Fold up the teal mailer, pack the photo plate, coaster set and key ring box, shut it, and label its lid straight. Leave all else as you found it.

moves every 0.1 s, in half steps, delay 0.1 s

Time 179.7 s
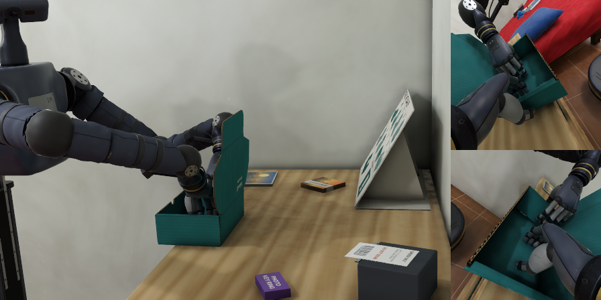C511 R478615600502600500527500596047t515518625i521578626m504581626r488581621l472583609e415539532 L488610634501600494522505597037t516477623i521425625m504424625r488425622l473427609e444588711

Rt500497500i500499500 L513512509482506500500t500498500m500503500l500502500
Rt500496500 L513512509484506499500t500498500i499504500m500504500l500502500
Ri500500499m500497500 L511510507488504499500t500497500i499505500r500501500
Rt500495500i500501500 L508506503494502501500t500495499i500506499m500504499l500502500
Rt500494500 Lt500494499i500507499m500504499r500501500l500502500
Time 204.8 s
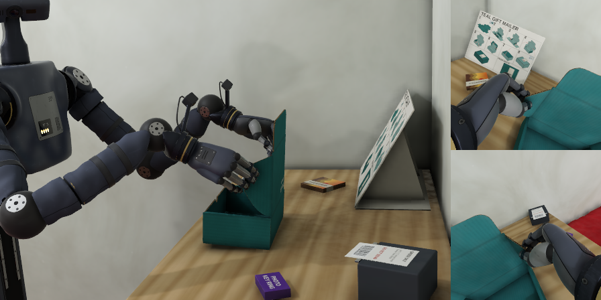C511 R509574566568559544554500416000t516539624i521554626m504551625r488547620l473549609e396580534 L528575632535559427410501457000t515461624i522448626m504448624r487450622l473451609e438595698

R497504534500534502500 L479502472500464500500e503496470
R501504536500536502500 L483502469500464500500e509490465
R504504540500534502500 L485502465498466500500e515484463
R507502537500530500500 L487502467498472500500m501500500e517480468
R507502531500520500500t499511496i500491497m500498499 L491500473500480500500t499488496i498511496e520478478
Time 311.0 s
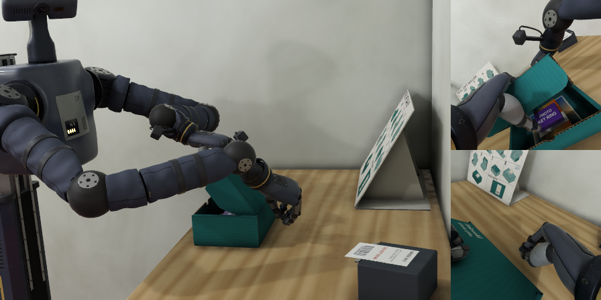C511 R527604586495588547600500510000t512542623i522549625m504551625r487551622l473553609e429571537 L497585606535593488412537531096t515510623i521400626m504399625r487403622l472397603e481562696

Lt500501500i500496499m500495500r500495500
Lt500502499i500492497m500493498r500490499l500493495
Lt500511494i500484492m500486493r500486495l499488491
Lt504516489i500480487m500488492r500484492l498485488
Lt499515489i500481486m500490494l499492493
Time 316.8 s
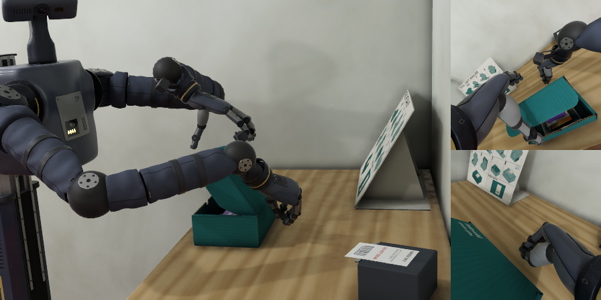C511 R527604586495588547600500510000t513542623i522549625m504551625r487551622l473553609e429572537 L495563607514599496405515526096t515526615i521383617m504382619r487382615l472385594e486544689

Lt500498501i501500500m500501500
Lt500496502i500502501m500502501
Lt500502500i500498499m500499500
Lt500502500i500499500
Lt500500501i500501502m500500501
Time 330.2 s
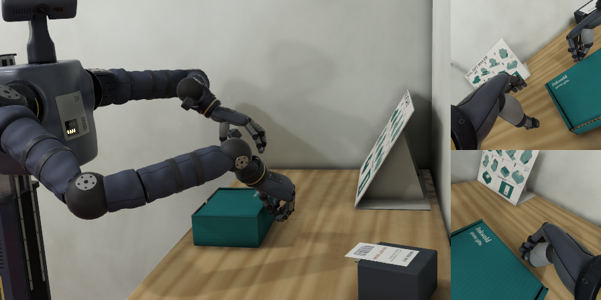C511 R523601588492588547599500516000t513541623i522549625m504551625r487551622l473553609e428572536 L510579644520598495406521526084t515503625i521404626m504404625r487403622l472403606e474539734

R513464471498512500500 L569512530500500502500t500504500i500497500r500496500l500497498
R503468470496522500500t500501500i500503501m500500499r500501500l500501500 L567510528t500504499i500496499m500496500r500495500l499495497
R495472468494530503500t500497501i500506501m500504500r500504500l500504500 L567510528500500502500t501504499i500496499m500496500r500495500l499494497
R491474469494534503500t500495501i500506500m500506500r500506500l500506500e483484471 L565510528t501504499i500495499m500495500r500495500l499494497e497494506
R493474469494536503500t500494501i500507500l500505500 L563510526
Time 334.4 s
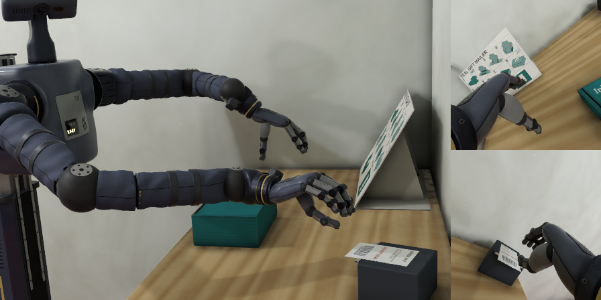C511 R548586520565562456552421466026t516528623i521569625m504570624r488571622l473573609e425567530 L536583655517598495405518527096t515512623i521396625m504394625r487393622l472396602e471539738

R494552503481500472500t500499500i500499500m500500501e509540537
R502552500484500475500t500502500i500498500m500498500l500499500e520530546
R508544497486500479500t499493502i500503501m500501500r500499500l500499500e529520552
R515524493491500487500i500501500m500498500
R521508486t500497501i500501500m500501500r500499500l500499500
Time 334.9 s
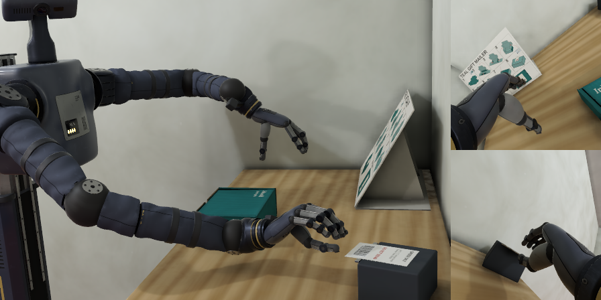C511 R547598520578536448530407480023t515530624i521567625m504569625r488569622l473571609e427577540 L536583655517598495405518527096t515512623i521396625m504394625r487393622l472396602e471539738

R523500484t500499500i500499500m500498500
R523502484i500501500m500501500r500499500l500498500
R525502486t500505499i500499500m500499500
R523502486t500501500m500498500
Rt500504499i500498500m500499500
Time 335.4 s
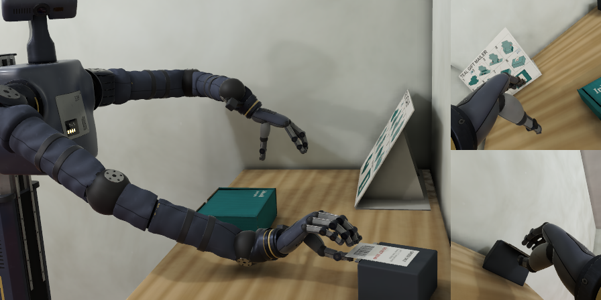C511 R553600516578534448528406481025t515528624i521568625m504569625r488568622l473569609e436574551 L535583655517598495405518527096t515512623i521396625m504394625r487393622l472396602e471539738

Rt501508498i500496499m500498499
R498500496t500498500i500500501m500499500
hold
Ri500502501
Rt500501501i500495500m500497501r500495500l500496500
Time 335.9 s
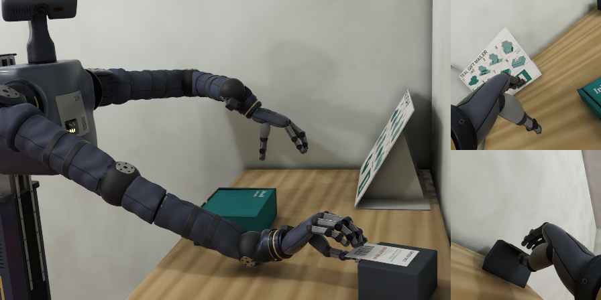C511 R555600515578534448528406481021t515530624i521566626m504566625r488567622l473569609e440572557 L535583654517598495405518527096t515512623i521396625m504394625r487393622l472396602e471539738

Ri500493499m500496500r500494500l500495500
Rt500504500i500493499m500495500r500494500l500495500
Rt500505500i500494500m500494500r500494500l500495500
Rm500495500r500494500l500495500
Rt500504500i500495500m500495500r500494500l500495500
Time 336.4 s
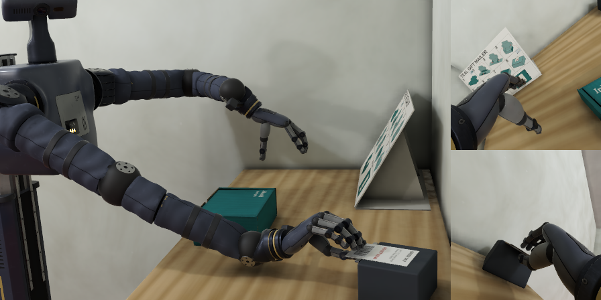C511 R555600515578534448528406481012t515532624i521558625m504561625r488560622l473563609e440572557 L536583655517598495405518527096t515512623i521396625m504394625r487393622l472396602e471539738

Rt500504500i500494500m500495500r500494499l500495500
Rt500504500i500494500m500495500r500495499l500495500
Rt500504500m500495500l500495500
Ri500498499
Rt500508497i500494498m500498499r500495500l500494500
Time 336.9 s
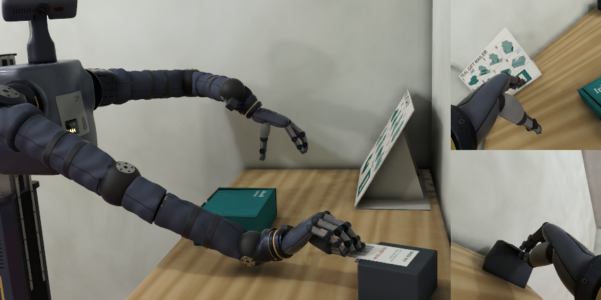C511 R555600515578534448528406481000t515537625i521552626m504553626r488551621l473554609e440572557 L535583655517598495405518527096t515512623i521396625m504394625r487393622l472396602e471539738

Rt501517493i499490496m500497497
Rt502523490i499488495m500495496r500498499
R500496500m500496498r500497499
R498492500t502523491
R498490502t502522491r501497499
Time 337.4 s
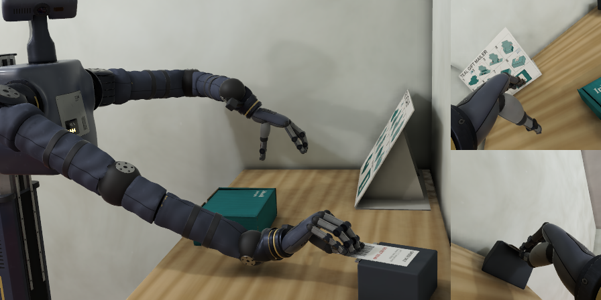C511 R555599515578534448528406481000t515539624i522549625m504550624r487549621l473549609e439572556 L536583655517598495405518527096t515512623i521396625m504394625r487393622l472396602e471539738

R498486502r501496498
R496476502
R494466505502500502500r500498499
R496462502502500504500
R498458500503498506500
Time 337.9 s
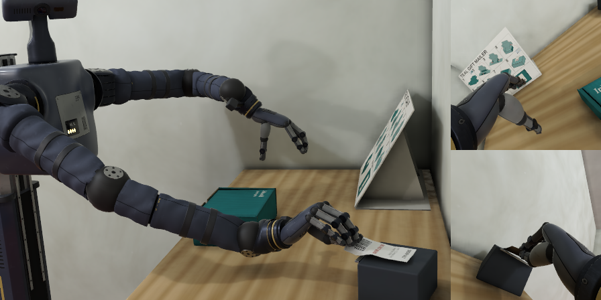C511 R554594515578535448529406480000t515539624i522548625m504552625r488546620l473548609e435572546 L536583655517598495405518527096t515512623i521396625m504394625r487393622l472396602e471539738

R500450498505500508500t503521491m501495497
R500440498509500511500
R502434500511500515500
R504434498509500515500e491468469
R502458498505498510500e498474478
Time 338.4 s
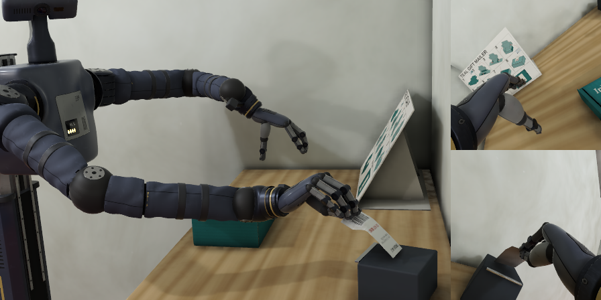C511 R554580515574545450537411474000t515539624i522548625m504552625r488546620l473548609e430569536 L536583655517598495405518527096t515512623i521396625m504394625r487393622l472396602e471539738

R500486500502498504500
hold
hold
R471498533502498500500
R442496564504496500500t504521491
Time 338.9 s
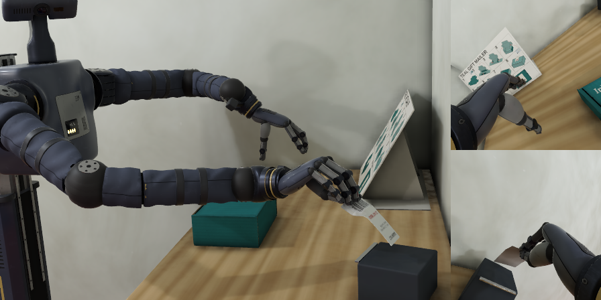C511 R554575515572550452542413472000t515539624i522548625m504552625r488546620l473548609e429565533 L536583655517598495405518527096t515512623i521396625m504394625r487393622l472396602e471539738

R430494573504496502500
R430494573504494502500e459514472
R431496575504494500500e464512475
R433498574506494499500e468514483
R433498574506494501500
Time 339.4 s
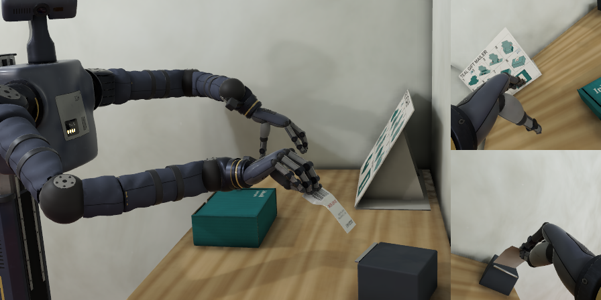C511 R537573534574552458543415471000t515539624i522548625m504552625r488546620l473548609e418570525 L535583655517598495405518527096t515512623i521396625m504394625r487393622l472396602e471539738

R431496575504496502500
R431494575504496502500
R433496574506494501500e486514501
R433496574506494501500e490512503
R433496574504494500500e495518509
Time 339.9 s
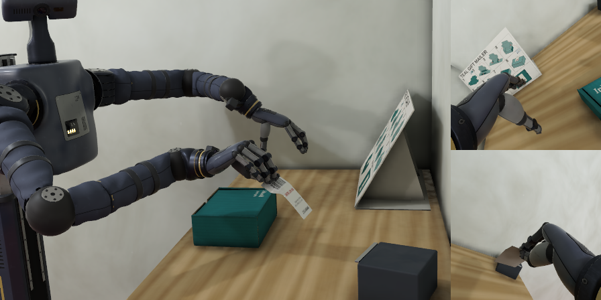C511 R518573555576555465546417469000t515539624i522548625m504552625r488546620l473548609e412575524 L536583655517598495405518527096t515512623i521396625m504394625r487393622l472396602e471539738

R433496574504496500500e499522516
R433496576506496501500t505521491e504524522
R433494576506494501500e504526526
R435496574504494502500e509528531
R452502571502496500500e518528539
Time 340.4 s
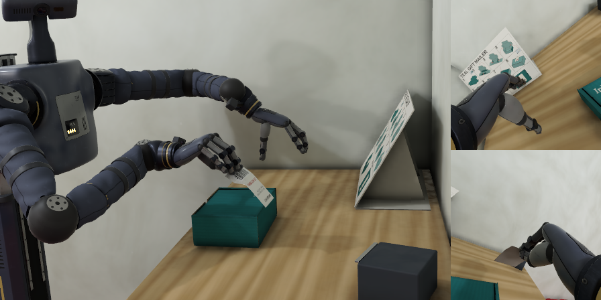C511 R500571576577557472548419468000t515539624i522548625m504552625r488546620l473548609e411581528 L536583655517598495405518527096t515512623i521396625m504394625r487393622l472396602e471539738

R476508566502498500500e526526548
R498512564e531522551
R512516561e531518553
R517518559e529516554
R515518555e527514550
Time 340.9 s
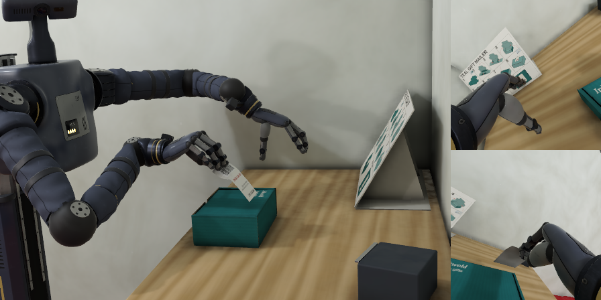C511 R494573594578557474549419467000t515539624i522548625m504552625r488546620l473548609e418587540 L536583655517598495405518527096t515512623i521396625m504394625r487393622l472396602e471539738

R509510533
R503502512
hold
hold
Rt506522491m500494498
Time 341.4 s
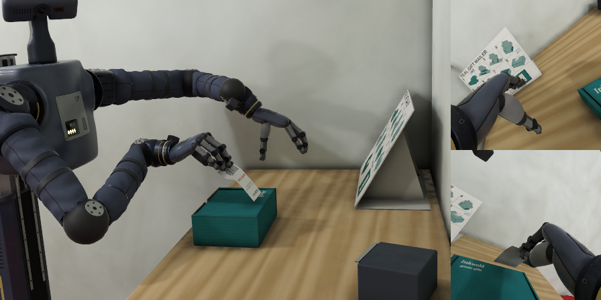C511 R497576601578557474549419467000t515539624i522548625m504552625r488546620l473548609e422589548 L536583655517598495405518527096t515512623i521396625m504394625r487393622l472396602e471539738

hold
R498506500
R498516498502500500500
R496522500
R494520501
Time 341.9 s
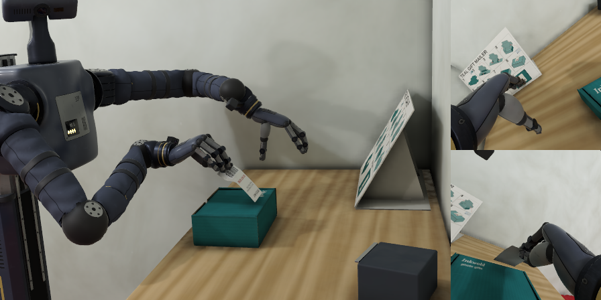C511 R496577601578558474549419467000t515539624i522548625m504552625r488546620l473548609e421590547 L536583655517598495405518527096t515512623i521396625m504394625r487393622l472396602e471539738

R490518503
R486518503
R484520503
R484524505
R482524506e490506499
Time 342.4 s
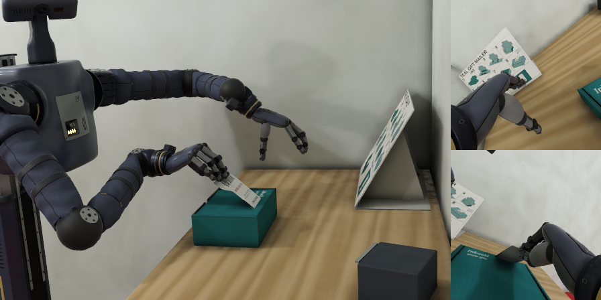C511 R493583602578558474549419467000t516539624i522548625m504552625r488546620l473548609e418592547 L536583655517598495405518527096t515512623i521396625m504394625r487393622l472396602e471539738

R482526506
R486526503
R488528503
R488528503m501494496
R492524503
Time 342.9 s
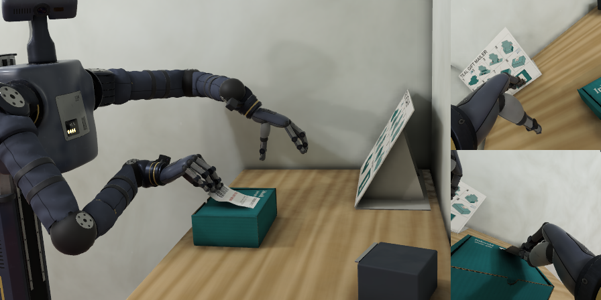C511 R489590603578558474549419467000t516539624i522548625m504552625r488546620l473548609e414595548 L536583655517598495405518527096t515512623i521396625m504394625r487393622l472396602e471539738

R494522501
R494522501
R496518500i498492497m500495498r501497499
R500510500500500502500
hold
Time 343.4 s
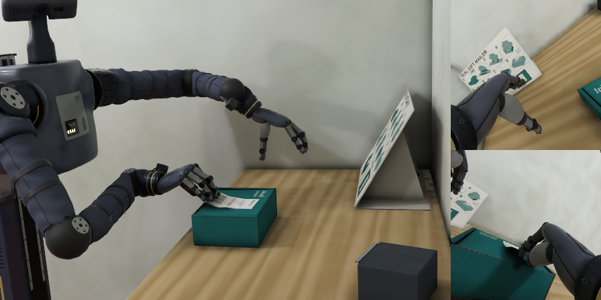C511 R488595604578557474549419467000t516539624i522548625m504551624r487549622l473548609e412597548 L535583655517598495405518527096t515512623i521396625m504394625r487393622l472396602e471539738

hold
R506502495501494516500t504518493i499494497m500496498r501496498e507488489
R510498495503490530500t501506498i500498499m500499499r500499499
R512496495503488534500t500499500i500501500m500501500r500501500l500501500
R512498495503486536500
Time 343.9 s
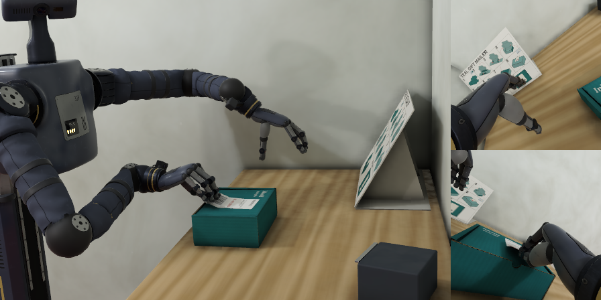C511 R488596604572566477559425469000t516538624i521549625m504551624r487549622l473548609e413595546 L535583655517598495405518527096t515512623i521396625m504394625r487393622l472396602e471539738

R512496495503486534500t500499500i500503501m500503501r500502500l500502500
R510494495503488534500t500502500i500502501m500501501r500501500l500501500e521476486
R510496495503490536500t500497499i500508500m500505500r500506500l500506500
R512498495505494536500t500498499i500512501m500504500r500508500l499509500
R514500497509496535500t499490499i500519498m500510500r500513500l499515500
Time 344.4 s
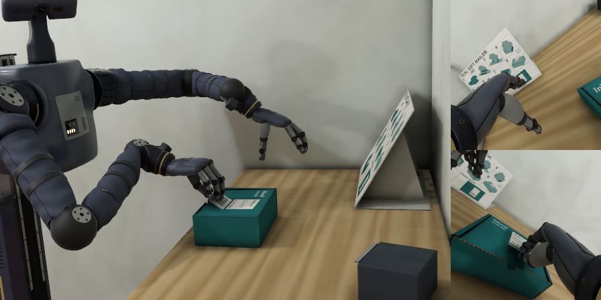C511 R490596603549586487583450475002t516535625i521551626m504554625r487552622l473551609e417590543 L535583655517598495405518527096t515512623i521396625m504394625r487393622l472396602e471539738

R514500497509498535500t499494500i500508500m500505501r500506500l500507500
R514500497509500535500t499489500i500506500m500508501r500508500l500510500
R512500497509500535500t499490500i500503501m500506500r500506500l500507500
R512502497509500533500t499490499i500504500m500507499r500507500l500508500e527482512
R512504497509500533500t499492499i500504500m500505500l500505500
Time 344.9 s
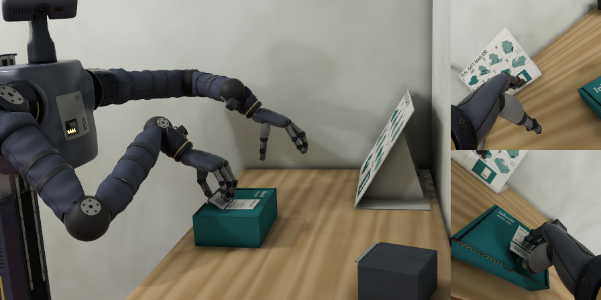C511 R492596602517598495595482474028t515523624i521567625m504566626r487566622l472568609e424587547 L536583655517598495405518527096t515512623i521396625m504394625r487393622l472396602e471539738

R510504495509500533500t500492499i500504500m500505500r500504500l500505500
R510504497509500529500t500492500i500505500m500505500r500505500l500505500
R504504500506500518500i500505500m500504500l500504500
R496506500t500500501i501509500m500506500r500505500l500505500
R494506501t500505501i501510501m500506501
